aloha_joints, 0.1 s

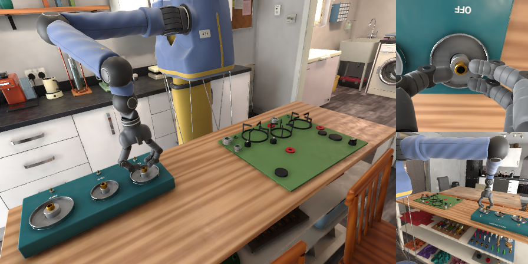R joints 103 81 -120 102 -73 1 20, 589 -669 97, -1 5 -100, 1 100 5, 22, tips 0 -25 159, 15 19 159, -15 20 160. Torso joints 829. Base. Camera 1282 -838 584, -76 46 -47, 55 83 -7
[1.803, 1.411, -2.091, 1.773, -1.266, 0.020, 0.357, 0.14, 0.000, -0.025, 0.159, 0.015, 0.019, 0.159, -0.015, 0.020, 0.160, 0.829, 0.000, 0.000, 0.000]

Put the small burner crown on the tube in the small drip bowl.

[1.806, 1.385, -2.065, 1.840, -1.304, -0.008, 0.475, 0.24, 0.000, -0.031, 0.159, 0.015, 0.028, 0.159, -0.015, 0.029, 0.160, 0.829, 0.000, 0.000, 0.000]
